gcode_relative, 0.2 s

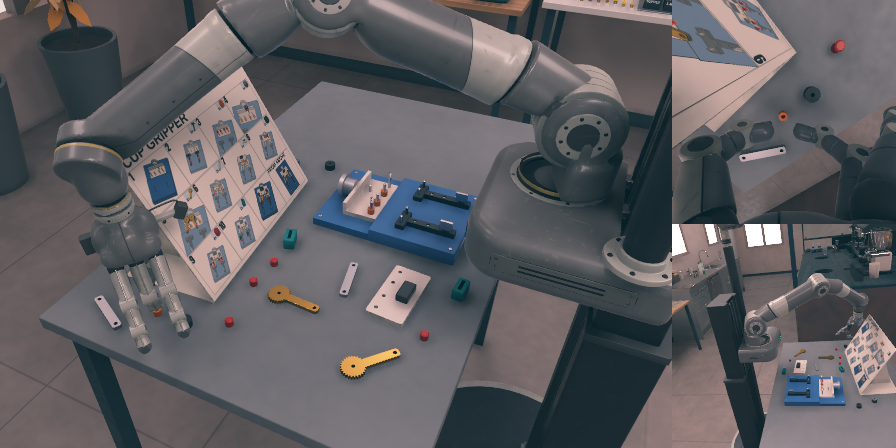R 638 311 54, -10 -7 -99, -75 66 2, 23, tips 0 -25 158, 30 125 157, 0 22 160, -30 125 157. Base. Camera 62 821 750, 33 -72 -61, -91 -42 0

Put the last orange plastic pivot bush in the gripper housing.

G91 G1 X-0.3 Y0.8 Z-14.9 A0.0 B0.0 C0.0 S22.7
